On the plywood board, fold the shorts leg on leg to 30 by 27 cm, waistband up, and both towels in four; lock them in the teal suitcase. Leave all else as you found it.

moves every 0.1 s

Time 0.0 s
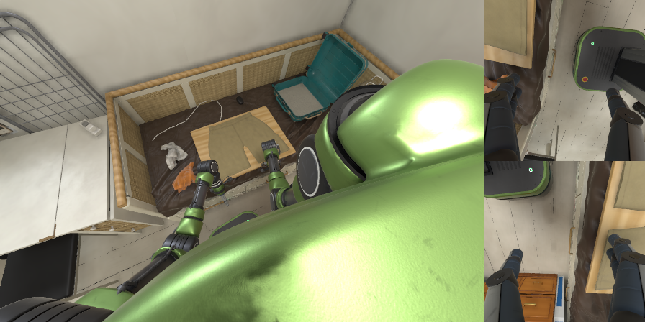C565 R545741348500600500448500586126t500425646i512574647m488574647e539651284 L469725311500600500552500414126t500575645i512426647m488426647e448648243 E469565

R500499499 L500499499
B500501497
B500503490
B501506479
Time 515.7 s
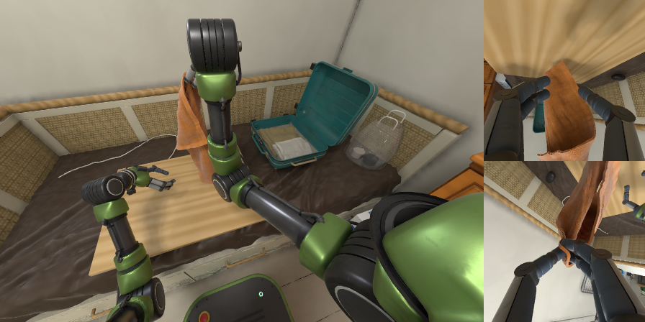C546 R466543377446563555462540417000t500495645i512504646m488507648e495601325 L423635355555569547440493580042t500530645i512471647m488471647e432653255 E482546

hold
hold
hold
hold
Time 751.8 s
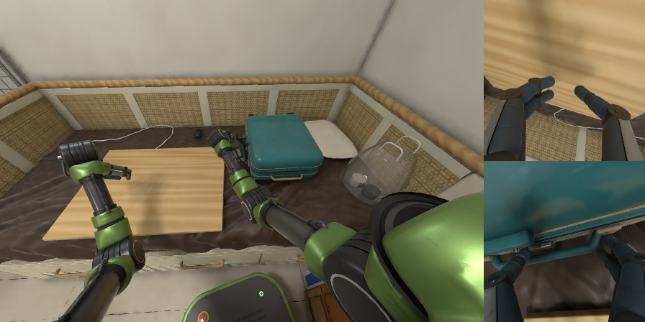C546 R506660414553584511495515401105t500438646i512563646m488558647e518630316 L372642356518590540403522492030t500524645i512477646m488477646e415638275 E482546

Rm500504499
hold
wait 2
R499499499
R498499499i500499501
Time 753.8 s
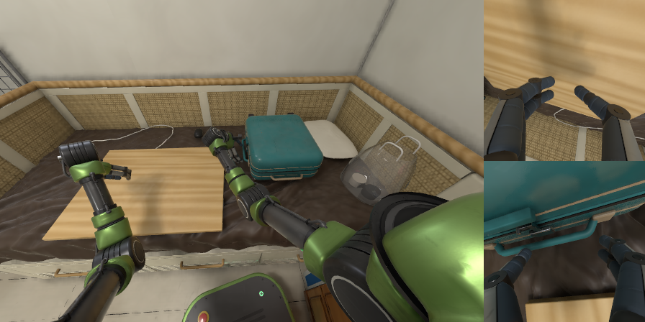C546 R500658414553584511495516401099t500442646i512558647m488559647e514627317 L372642356518590540403522492030t500524645i512477646m488477646e415638275 E482546

R500495502506499503500t500505500m500495500
R500494503507499503500t500504500i500496500m500495500
R499493504507499503500i500498500m500495500
R499493504508499503500t500503500i500498500m500498500
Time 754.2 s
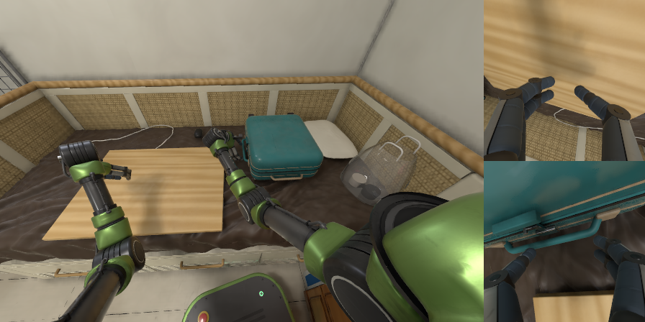C546 R500657415550585518496523403088t500447646i512552647m488553646e515630315 L372642356518590540403522492030t500524645i512477646m488477646e415638275 E482546

R499493504509499504500t500512500i500491500m500492501
R500493504510499504500t500504500i500498500m500496500
R501492505510499504500t500498500i500501500m500499500
R501492506510499504500
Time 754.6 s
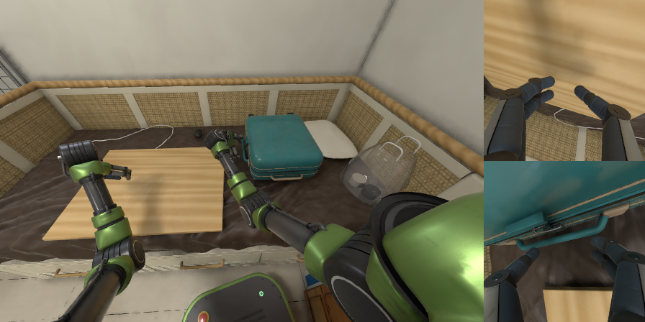C546 R500655417546584528496533406081t500451646i512549647m488549647e517632313 L372642356518590540403522492030t500524645i512477646m488477646e415637275 E482546

R501493506510499505500t500496500
R501492507511498505500
R503492507510498504500
R504492508510499504500
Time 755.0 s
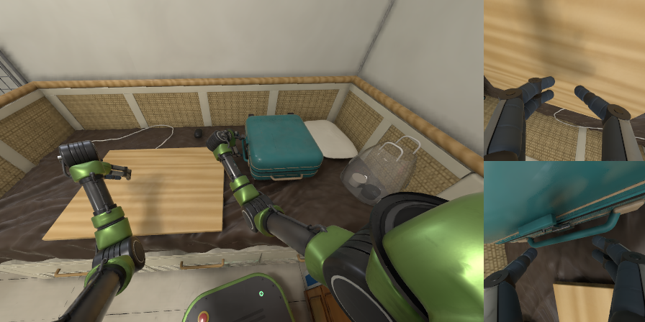C546 R500652420541583538495543410084t500449646i512550647m488550647e518635311 L372642356518590540403522492030t500524645i512477646m488477646e415637275 E482546

R506492509509499504500
R507493508509499504500
R508494507509499504500
R509496505508499503500
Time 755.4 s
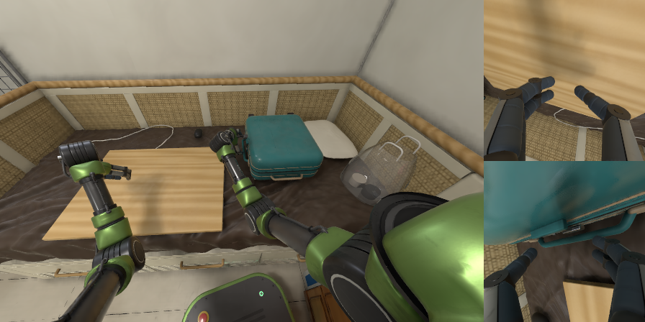C546 R501651422537581545494551414084t500449646i512550647m488550647e521638309 L372642357518590540403522492030t500524645i512477646m488477646e415637275 E482546

R509497503506499502500
R509499501
R509500500
R508500500
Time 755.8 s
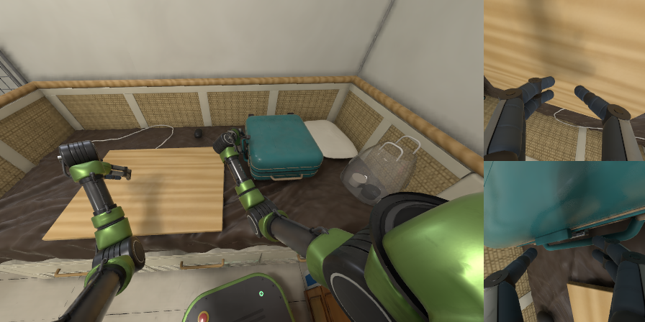C546 R504650423536579550494555417084t500449646i512550647m488550647e523640308 L372642357518590540403522492030t500524645i512477646m488477646e415637275 E482546

R508500500
R508501500
hold
hold
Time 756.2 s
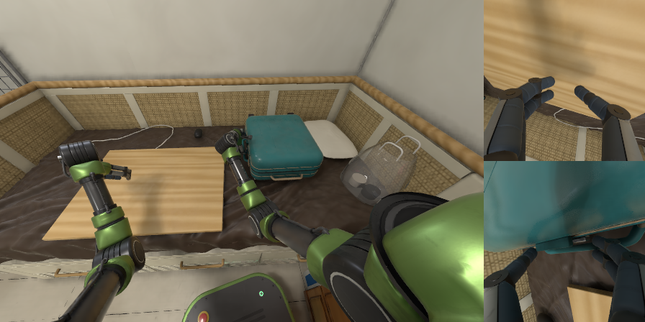C546 R506650424536579550494555417084t500449646i512550647m488550647e524640308 L372642357518590540403522492030t500524645i512477646m488477646e415637275 E482546

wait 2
R502499500
hold
R503499500
R503499500
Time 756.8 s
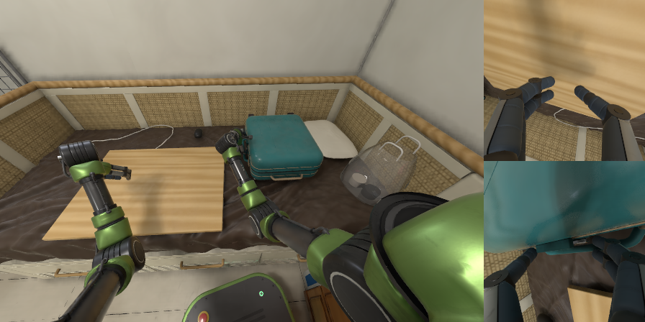C546 R507651424536579550494555417084t500449646i512550647m488550647e524640308 L372642357518590540403522492030t500524645i512477646m488477646e415637275 E482546

hold
hold
R501499500
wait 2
R501499500501501501500t500508500i500492500m500492500
R502499499502502501500t500511500i500489500m500488500
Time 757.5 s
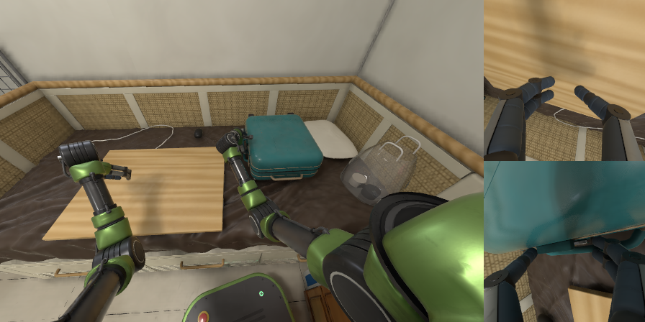C546 R507650424536579550494555417082t500450646i512549647m488549647e524640308 L372642357518590540403522492030t500524645i512477646m488477646e415637275 E482546

R502499499503503501500t500511500i500489500m500488500
R502499498503503500500t500499500i500488500m500488500
R502499498502503500500i500501500m500488500
Rm500488500
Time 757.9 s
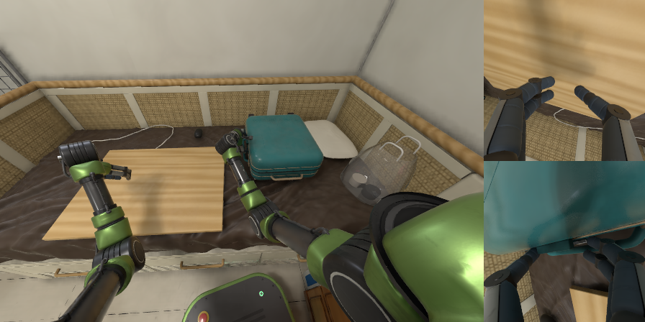C546 R507650424536578551492557418068t500453646i512542647m488535647e524641307 L372642356518590540403522492030t500524645i512477646m488477646e415637275 E482546

Rt500513499i500493499m500495499
Rt500525496i500482498m500490497
Rt500534492i500474495m500484494
Rm500486496
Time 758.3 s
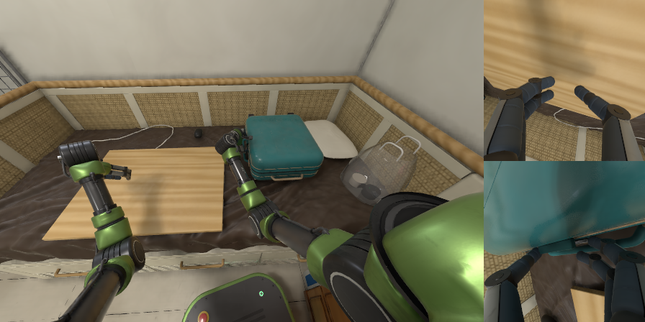C546 R507650424537578551491557419060t500457645i512543647m488525645e524640307 L372642356518590540403522492030t500524645i512477646m488477646e415637275 E482546

Rt500532491i500468493m500487496
Rt500530492i500468493m500490498
Rt500528492i500470493m500491498
hold
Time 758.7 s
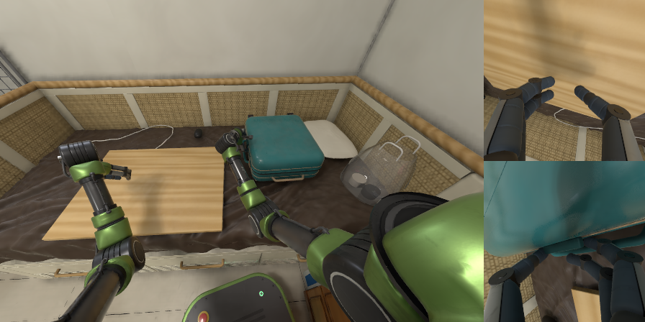C546 R508650424537578550491557418038t500467644i512537646m488508640e524640308 L372642356518590540403522492030t500524645i512477646m488477646e415638275 E482546

hold
Ri500469492m500499500
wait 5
R501499499500500500500
hold
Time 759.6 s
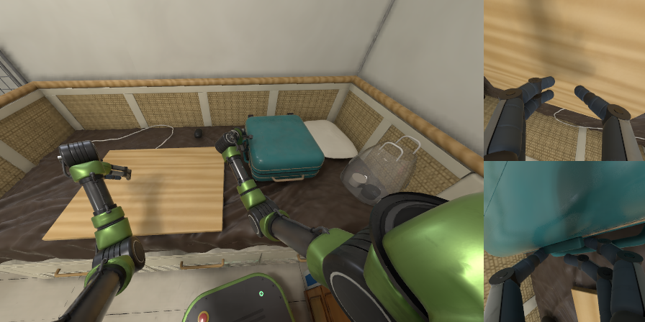C546 R508649424537578550491556418036t500468644i512537646m488505640e524640308 L372642356518590540403522492030t500524645i512477646m488477646e415638275 E482546

hold
hold
hold
R501499499500500500500
Rt500524493i500467492
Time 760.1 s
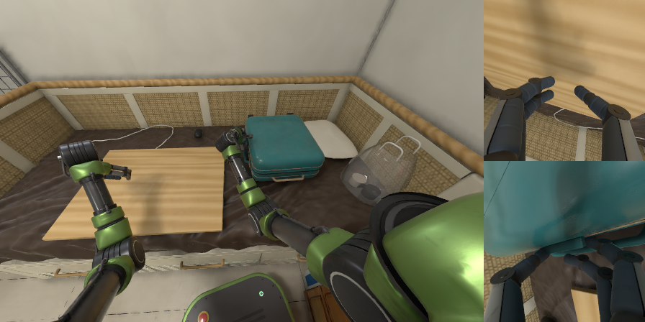C546 R508649424537579548491555417035t500469644i512538646m488505640e524639309 L372642356518590540403522492030t500524645i512477646m488477646e415637275 E482546

hold
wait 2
Rt500514496i500479496
Rt500502500i500496500
Rt500499500i500501500m500501500
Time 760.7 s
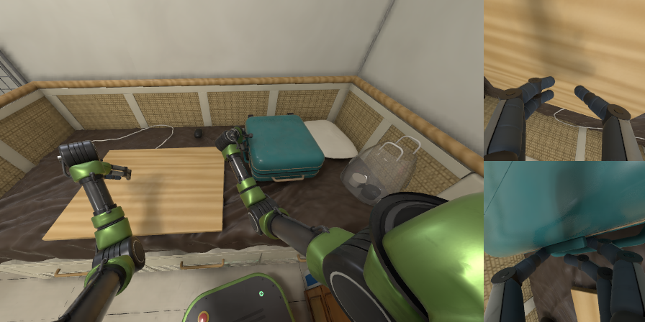C546 R508649424537580547491554416035t500470644i512538647m488505640e523639309 L372642356518590540403522492030t500524645i512477646m488477646e415637275 E482546

Rt500498500i500503500m500503500
Rt500497500i500505500m500504501
R501500499t500494500i500508500m500511502
Rt500487501i500511500m500527505
